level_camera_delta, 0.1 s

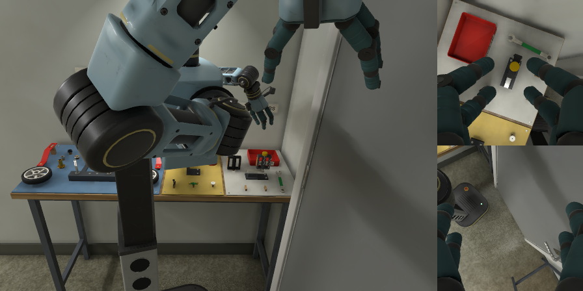R 139 74 381, 31 86 41, 89 -12 -44, 112, tips 19 -66 131, 19 66 131, -19 66 131, -19 -66 131. L 221 453 1103, 43 89 18, 38 0 -92, 32, tips 19 25 131, 19 -24 131, -19 -24 131, -19 24 131. Base. Camera 731, 3 46 89, 100 -6 0

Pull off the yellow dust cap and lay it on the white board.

R500500500 L501525498496502512501t500500500i500500500m500500500r500500500 B500500500
